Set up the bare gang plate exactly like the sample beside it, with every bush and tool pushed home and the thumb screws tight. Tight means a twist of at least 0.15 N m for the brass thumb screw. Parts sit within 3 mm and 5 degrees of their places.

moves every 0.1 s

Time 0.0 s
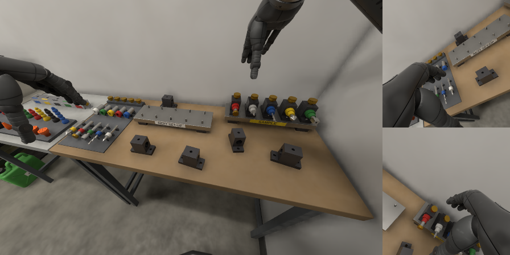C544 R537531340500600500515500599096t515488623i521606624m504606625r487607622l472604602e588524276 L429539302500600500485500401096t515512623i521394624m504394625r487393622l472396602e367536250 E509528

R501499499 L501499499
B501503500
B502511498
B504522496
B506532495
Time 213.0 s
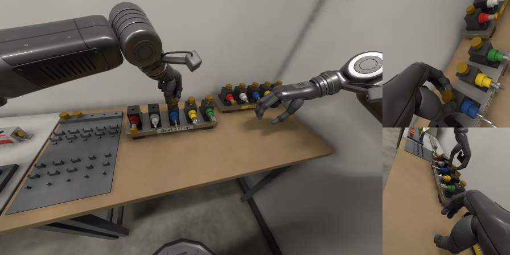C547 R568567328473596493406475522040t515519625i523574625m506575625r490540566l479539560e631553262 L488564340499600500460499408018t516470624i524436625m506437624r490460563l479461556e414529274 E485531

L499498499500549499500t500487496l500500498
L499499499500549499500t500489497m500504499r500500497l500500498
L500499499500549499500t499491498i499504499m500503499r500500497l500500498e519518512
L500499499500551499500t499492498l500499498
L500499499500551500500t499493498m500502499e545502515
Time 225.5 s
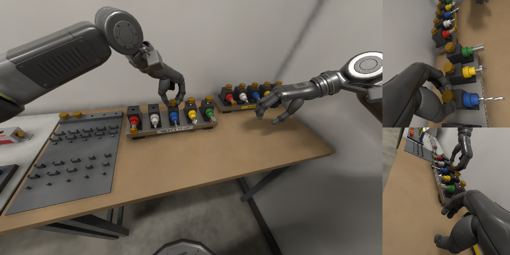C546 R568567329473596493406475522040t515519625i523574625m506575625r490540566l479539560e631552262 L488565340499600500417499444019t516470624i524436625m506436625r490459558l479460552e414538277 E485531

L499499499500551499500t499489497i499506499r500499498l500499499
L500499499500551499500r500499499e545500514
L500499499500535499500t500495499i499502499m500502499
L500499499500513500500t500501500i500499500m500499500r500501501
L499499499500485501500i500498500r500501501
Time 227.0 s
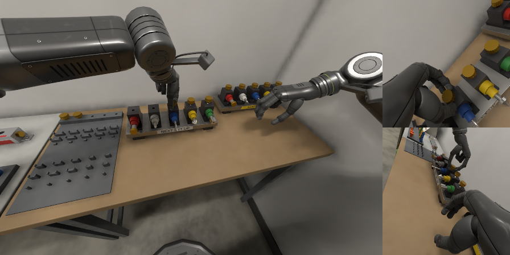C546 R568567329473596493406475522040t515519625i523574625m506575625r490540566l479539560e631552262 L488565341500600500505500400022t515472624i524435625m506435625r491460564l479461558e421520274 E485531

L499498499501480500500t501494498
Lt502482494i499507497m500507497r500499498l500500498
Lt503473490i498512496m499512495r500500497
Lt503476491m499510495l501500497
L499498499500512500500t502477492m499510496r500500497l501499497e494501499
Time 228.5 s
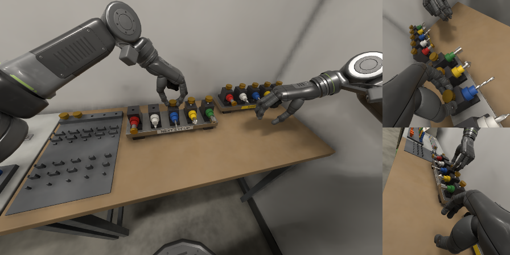C546 R568567328473596493406475522040t515519625i523574625m506575625r490540566l479539560e631552262 L488565341500600500401500487019t517470624i524435626m506436625r490459557l478458551e422540280 E485531

L500499498500526499500t499498500i500501500m500501500l500501500
L500499498500502500500t501500500i500499500m500499500r500501500e503496500
L499499498500476501500t500501499i500497500m500498499
L498499498500458501500t500501499i500496500m500497500
L499499498501451500500t500502499i500496500m500497500
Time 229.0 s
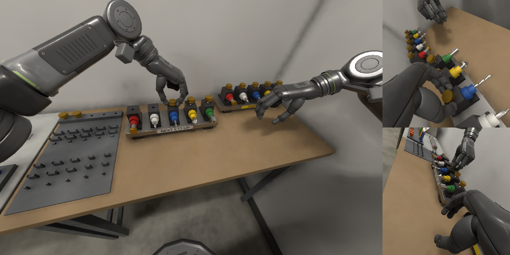C547 R568567328473596493406475522040t515519625i523574625m506575625r490540566l479539560e631552262 L488564340499600500403499476023t517472624i524434625m506434624r490460557l478459551e419539279 E485531

L500498498501453500500t498499501i500503500m500498501r500500509l501502508e476481485
L500498499500470499500t498497501i500506500
L500498499
L499501499500507499500t500494498i499503499m500503499
L499500499500518500500t502480494i499508497m499510497r499500499l500499499
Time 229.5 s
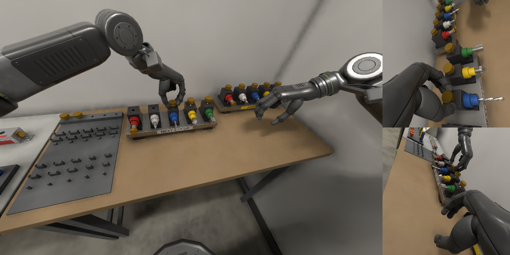C546 R567568329473596493406475522040t515519625i523574625m506575625r490540566l479539560e631553263 L488565341500600500420500440021t515471625i524437626m506433625r491460565l479461559e412535276 E485531

L499499499500523500500t503472489i498513495m499513495r500500497l501500497
L500498499500524500500t502471488i498515494m499512495
L500498499501524500500t501471487i497516494m500511495r500500497l501499497
L500498499501524500500r500500497l501500497
L500498498500516500500t498473488e514500505
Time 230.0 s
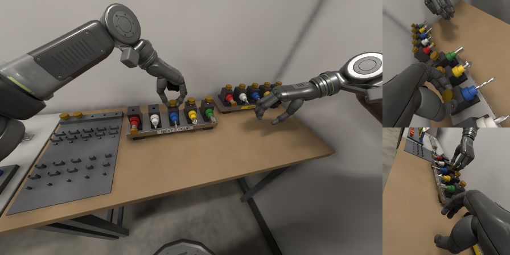C546 R568567329473596493406475522040t515519625i523574625m506575625r490540566l479539560e631552262 L488565341500600501402500479016t520468624i523436625m505438624r490460561l479460555e419540279 E485531

Lt496474489i498516494m500509496r500500497l500500498
Lt494476490i499515495m500508497l500500498
Lt493477491m501507497r500499497
Lt495482494i499512497m501505498l500499499
Lt498493498i499504499m500502499r499500500l500499500
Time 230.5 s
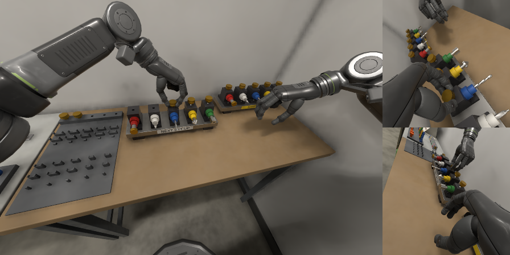C546 R568567328473596493406475522040t515519625i523574625m506575625r490540566l479539560e631552262 L488565340500600500401500484016t520468624i524436625m505437624r491459558l479461552e420539279 E485531

L500498499500499500500t501500500i499499500m500501500r500501502l500500501
L500499499500487500500t501501500i499498500m499500500
L499499499500474500500t501501500i499497500m500499500
L499499499500467500500t500501499i499497500m500498499
L499498499501467499500t500502499i500496500m500497499e485484490
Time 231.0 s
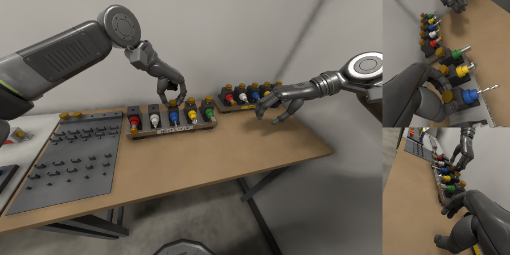C546 R568567329473596493406475522040t515519625i523574625m506575625r490540566l479539560e631552262 L488565340500600500409500459021t520471624i523434625m505436624r491460559l479461553e414537277 E485531

L500499498501478499500i500499500m500498500
Lm500500501
Lt498502501m501500501r500500502l500500502
Lt495501501i501501500m501499501r499500507l500500506
Lt495495501i501504500m501503501
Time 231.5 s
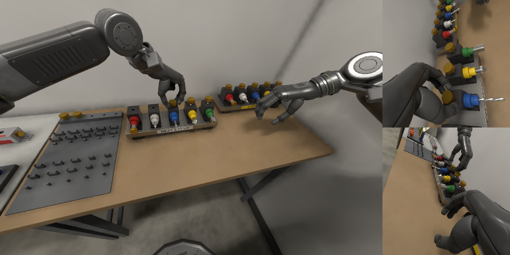C546 R568567329473596493406475522040t515519625i523574625m506575625r490540566l479539560e631552262 L488565340500600501422501437026t518474624i523432625m506434625r490460562l479461555e412533275 E485531

Lt497496500i501504500l500500504
Lt499495500i500505500m500504500
Lt500501500i500505500m500501500
Lt501485496i499507498m500507497r500499499l501500499
Lt503468487i498514495m500515493r500500497l501500497
Lt504462483i497516493m499517492
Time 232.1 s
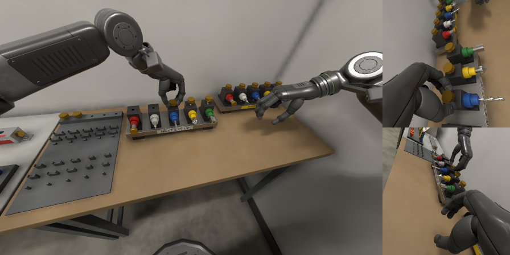C546 R568567329473596493406475522040t515519625i523574625m506575625r490540566l479539560e631552262 L488565340500600501422500437018t515470624i524438625m507437625r490460564l479461558e412534275 E485531

L499498499500501500500t504468487i498513495m499514494r500500497
L499498499500508500500t504468486i498515494m499516493r500500497l501500498
L499498500500516500500t505465484i498517494m500518492l501500498
L499498499500520500500t504464483i497518493r500500497l500500498
L500498498500521500500i496517493r500500497l500500498
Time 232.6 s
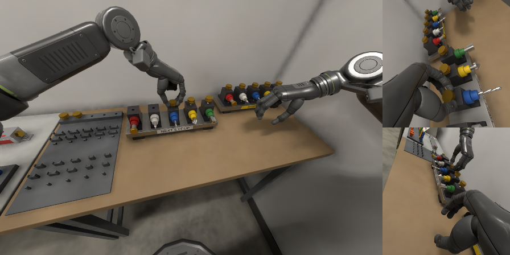C547 R568567328473596493406475522040t515519625i523574625m506575625r490540566l479539560e631552262 L488565341500600500410500457016t519469624i524437625m507438625r490460561l479461555e414537276 E485531

L500498498500521500500i496518493l500500498
L500498497500521500500t499465484m499516493r500499497l500499498
L500498497500521500500t496466484m499514493l500499498
L500498497500521500500t494467485i498518493m499512494
L500498497500521500500t492469486r500499499l500499499e524498508
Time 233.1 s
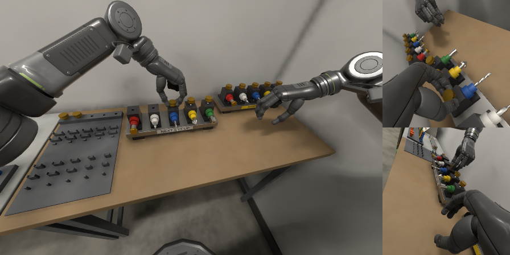C547 R568567328473596493406475522040t515519625i523574625m506575625r490540566l479539560e631552262 L488565341501600500400501494015t523468624i523436625m505441624r490459557l478460552e422540280 E485531

L500498497500521500500t496476491i499514495m500509496
L500498497500514500500t496491498i500506499m501503499
Lt499501500i499500500m501499500r500501500l500501501
L499497496500500501500t498501500i499499500m501498500
Lt498502500i499498500m500497500
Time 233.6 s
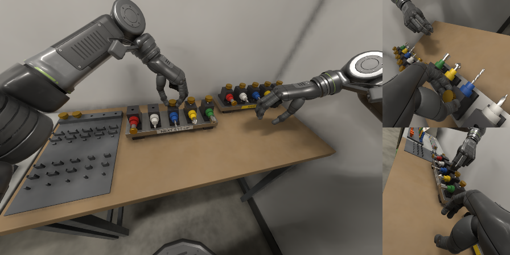C547 R568567328473596493406475522040t515519625i523574625m506575625r490540566l479539560e631552262 L488564340500600500400500509019t524471624i523435626m506438625r490460557l478460552e428539282 E485531

L498498498500499500500t499502500i500498500
Lt499505500i500495500m500495500r500500501
Lt495507500i501495500m500492500r500500502l501501504
Lt494505500i501497500m501491500r500499505l501501503
Lt494503500m501496500r500500504
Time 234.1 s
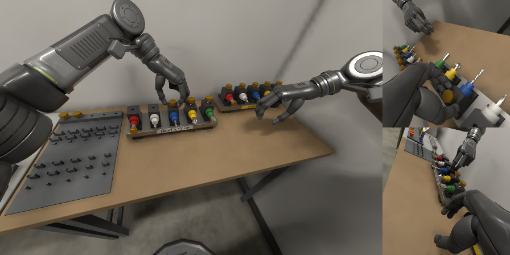C547 R568567328473596493406475522040t515519625i523574625m506575625r490540566l479539560e631552262 L488564340500600500400500509033t519477624i523429626m506428625r490460561l479461555e428539282 E485531

R499497499t500502500i500499500m500498500 L500497498t496501500l500500502
R493491501t500505499 L498489498t497500500m500501500r500500502
R484483505500499500500t500502500 L494479499500499500500t498501500i500498500m500499500r500500502
R473476509501496499500t500505499i500498500m500498499 L480477499500494500500t499501500r500500502l501500502
R465474513503492498500t500499500i500499500m500499500e477495539 L466483498500489500500r500500502e474491491
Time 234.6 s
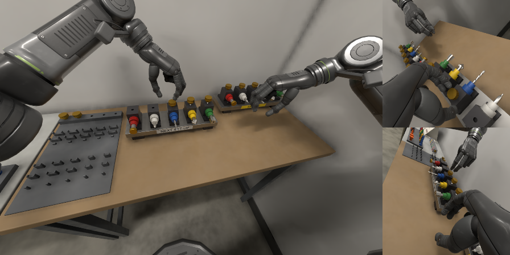C547 R559560332474596493405476518034t515523624i523572625m506572625r490540566l479539560e627553270 L482557340500600500400500503035t515478624i524428626m507428625r490460564l479461558e427536281 E485531

R464481512504488497500 L459490498500485500500r500500502
R469490510505485496500 L462495498500482500500r500500502l500500502
R473497509505483496500 L464499498500481500500
R475498509505483496500 L465499498500481500500l500500501
R475499508505483496500 L464499499500481500500
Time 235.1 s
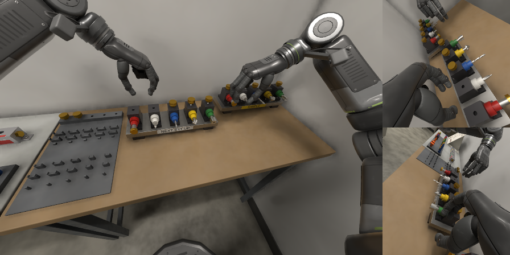C546 R544556338483598495402482487035t515522624i523572625m506572625r490540566l479539560e613550289 L462556340500600500405500469036t515478624i524428626m507427625r490460566l479461560e407536273 E485531

R474499508505483496500 L463498499500481500500e473499482
R473499508504483495500 L463499498500481500500e474497481
R474498508503483495500 L464499498501482500500
R474498509503483495500 L463499499501482500500
R474499509503483495500 L463498499500481500500
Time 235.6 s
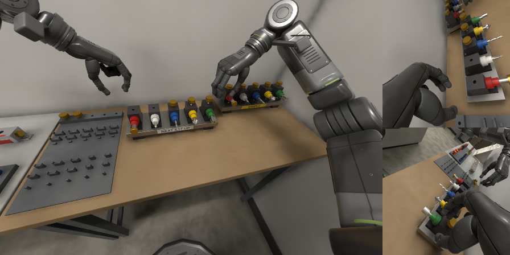C547 R531556344493600497411492456035t515522624i523572625m506572625r490540566l479539560e594546302 L443556340500600501422501438036t515478624i524428626m507427625r490460566l479461560e394536262 E485531

R475499508503483495500 L464498498500481500500
R475499508503483496500 L464498498500481500500
R479498506502487496500e464485510 L464499498500481500500e487497484
R486498504501491497500e474486505 L464499499500481501500e488496485
R494498502501495499500e485491502 L464498499500481501500e489497487
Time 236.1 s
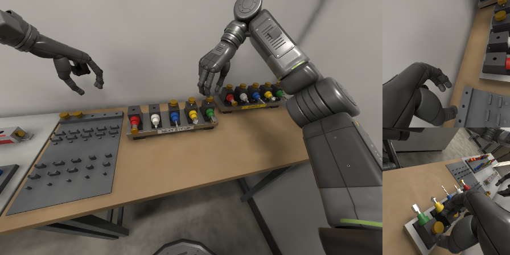C546 R521556348500600499424499435035t515522624i523572625m506572625r490540566l479539560e576540309 L423555340500600500449500414036t515478624i524428626m507427625r490460566l479461560e385535253 E485531

L465499499500481500500e491499488
L465499499500481500500e492498488
L465501499500482501500
R500499498 L468507499500484501500
L473519498500486500500
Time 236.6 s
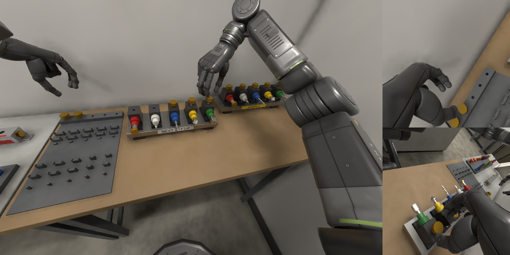C546 R521557348500600500424500435035t515522624i523572625m506572625r490540566l479539560e575539309 L404559340500600500480500402036t515478624i524428626m507427625r490460566l479461560e380535246 E485531

R500499499 L482529499500490500500
L491534499
L496532499
L499526499
L500515499
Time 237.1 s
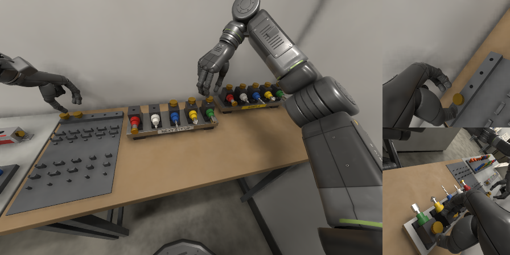C546 R521557348500600500424500435035t515522624i523572625m506572625r490540566l479539560e575539309 L400575340500600500486500401036t515478624i524428626m507427625r490460566l479461560e377542242 E485531

hold
hold
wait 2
R501499499 L502498500
R502499499 L503498500
Le501496500
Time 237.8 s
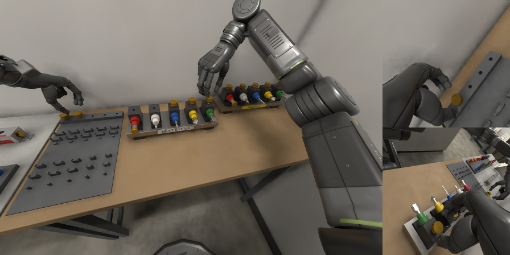C546 R521556348500600500424500435035t515522624i523572625m506572625r490540566l479539560e575539309 L401575340500600500486500401036t515478624i524428626m507427625r490460566l479461560e377543242 E485531

hold
R501499498
hold
R501499499500501500500 L500503499
R501499499500505500500 L500510498501499500500
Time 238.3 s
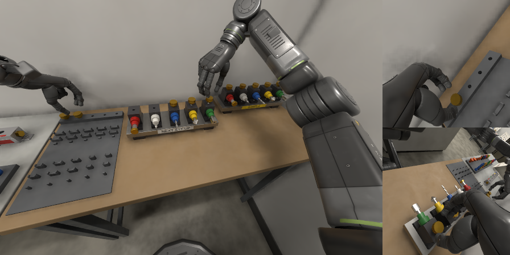C546 R521556348500600500423500436035t515522624i523572625m506572625r490540566l479539560e576539309 L400576340500600500486500401036t515478624i524428626m507427625r490460566l479461560e376542242 E485531

R501499499500509500500 L501516498
R501499499500513500500 L501518499
R501499499500516500500 L500514499t500495500i500506500m500505500
R500499499500517500500 Lm500510500
R500499499500517500500 L501500499i500506500m500505500
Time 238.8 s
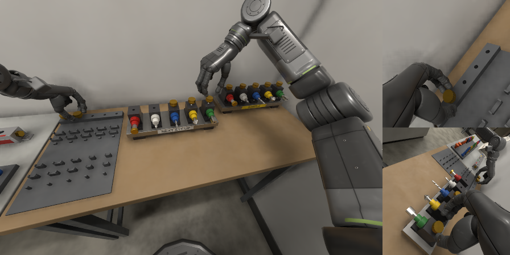C546 R521556348500600499409500459035t515522624i523572625m506572625r490540566l479539560e583541307 L400583340500600501487501401026t515474624i524433626m507434625r490460566l479461560e375545241 E485531

R501499499500517500500 Lt500496500i500506500m500505500
R501499499500515501500 Lt500497500
R501499498500511501500e512498495 Lt500496500
R501499499501507500500 Lt500496499i500504499m500502499
Lt501486496i499508497m499506497r500500497l500500498
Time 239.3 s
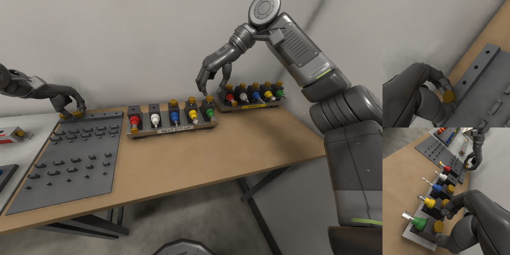C547 R521556348500600500402500479035t515522624i523572625m506572625r490540566l479539560e590541304 L401583340500600501487501401020t515472624i524437626m507436625r490460566l479461560e375545241 E485531

R500499499500501500500 Lt502479493i498512496m499510496l501500497
Lt502482494i498510497m499508497
Lt502482495i498511497r500500497l501499497
R500502499 L501494499t502484495i498510497
R498509499 L501486499t502485496m500506498r500500497l500500498
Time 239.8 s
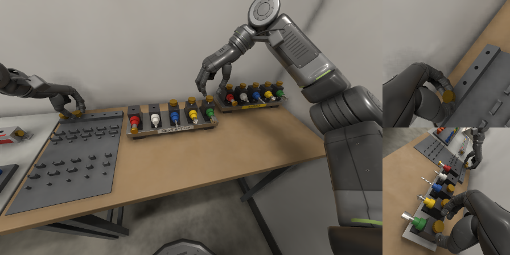C547 R521557348500600500402500480035t515522624i523572625m506572625r490540566l479539560e590541304 L401582340500600501487501401018t515470624i524437626m506438624r490460561l479460555e376545241 E485531

R498514500 L503476499t502487496i499509497m500505498r500500497l500500498
R500516500 L509466498t502489497i499508498m500504499l500500498
R501512499t500504500i500496500m500495500 L516459498t501490497i499507498r500499497l500499498e508480509
R501505499 L524457498499498500500l500499498
Rt500504500m500495500 L532462498499494500500t501491498m501504499
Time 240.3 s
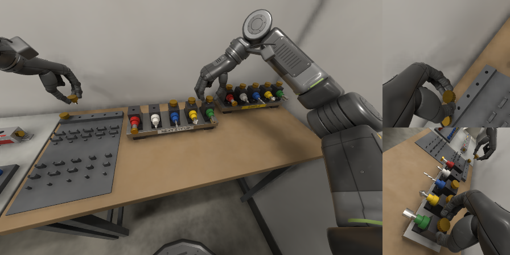C546 R520564348500600500402500480030t515524624i523569625m506568625r490540566l479539560e591545304 L407565340500600500488500401018t515471624i524437626m506438625r491459558l479460553e378537244 E485531

Rt500504500i500496500m500495500 L542474497500489500500m501503499r499499499
Ri500496500 L547486497500485500500t501491498i499506498r499499499l500499499
Rt500503500i500496500 L548494497500483501500t501491498e520482520
Rt500503499i500499500m500498499 L549498497500482501500t502492498r500499499e523482521
Rt501517495i499493498m499492497r500500498l500500498 L549499497500482500500e526484523
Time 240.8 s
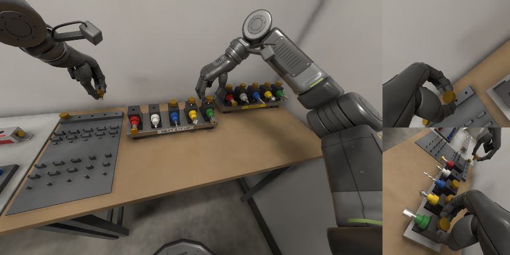C546 R520564348500600500402500480021t516528624i523565625m506564625r490540566l479539560e591545304 L434558339499600500518500402019t515471624i524438626m507438625r490458556l478458551e387528253 E485531

Rt503528489i498487495m499486493r500500497l501500497 L548499496500482499500r500499499e531486526
Rt503528490 L547499496500482500500e536484526
Rt502526491r500500497l501501497 L548498497500482500500
Rt502524491m500488495r500500497 L548498497500482500500
Rt502522492i499490497m500489496l500500498 L547499497500483500500
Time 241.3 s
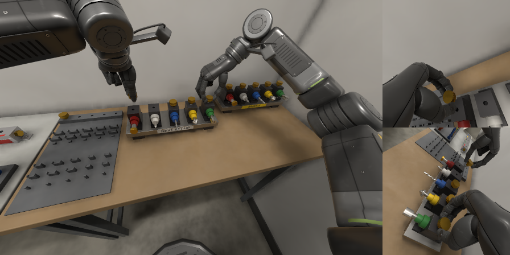C547 R520564348500600500402500480017t515531624i523563624m506562624r490540561l479540555e591545304 L460558337499600500550500413019t515471624i524437625m507438625r490457556l478458551e407519266 E485531

Rt501519494i499491498m500490497r500500497l500500498 L542499497500484500500
Rt501516495i499492498m500491497l500500498 L533501497500487500500
Rt501514496i499493498m500492497r500501497l500501498 L521505497500492500500t501491498e523498508
Rt500511497i499495498m500493497r500501497l500501498 L510507498500496499500
Rt500509498m500494498l500501498
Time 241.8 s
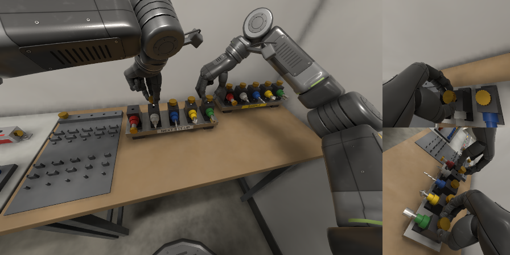C547 R520563348500600500402500480018t515530624i523564625m506563625r490541558l478541552e590544304 L473560336500600500564500423019t515471624i524437626m507438625r490457556l478458551e423517273 E485531

Rt500509498i499496499r500501498
Rm500495498l500501499 L499499498
Rr499501499
hold
Rt500508498i500496499r499501499
hold
R498498498 L498499499
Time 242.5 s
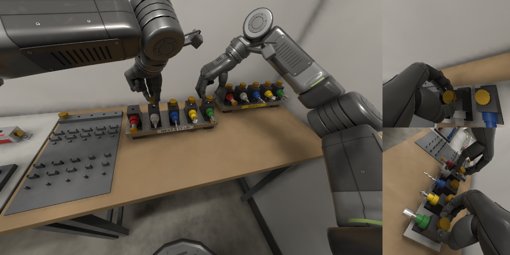C547 R520563348500600500402500480019t515530624i524564625m506563625r489542556l478542551e591544304 L473560336500600500564500423019t515471624i524437626m507438625r490457556l478458551e423517273 E485531

Rr500501500
L498499498
Rt500508498i499497499m500496499
hold
hold
L499500499499500501500
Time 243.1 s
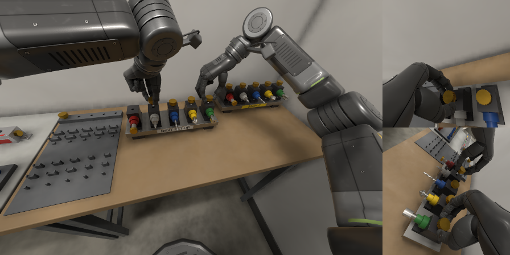C547 R520563348500600500402500480019t515529624i523563625m506563625r490543556l478542551e590544304 L473560336500600500564500423019t515471624i524437626m507438625r490457556l478458551e422517272 E485531

L498502499498500502500
Rt500507498i500498499 L498504498
L499504498
L499502498
Rt501510497i500497499m500496498 L499500499
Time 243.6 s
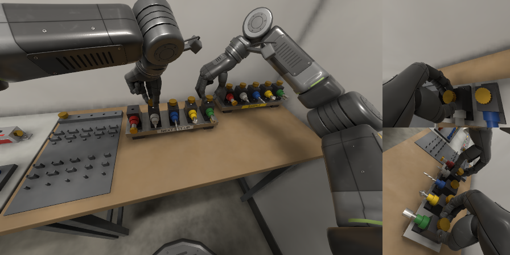C547 R520563348500600500402500480019t515528624i523563624m506562625r490543556l478542551e590544304 L472562336498600498564500423019t515471624i524437626m507438625r490457556l478458551e423518273 E485531

Rt501513496i499496499m500495497 L499499499
Rt501514496m500494497
Rt501515496i499494499m499493497
Rt501517495m499492497 L499500498501500499500
R499498499500502500500 L500501498502502498500
R499499499500521500500t501516495m500493497 L500501499502520498500
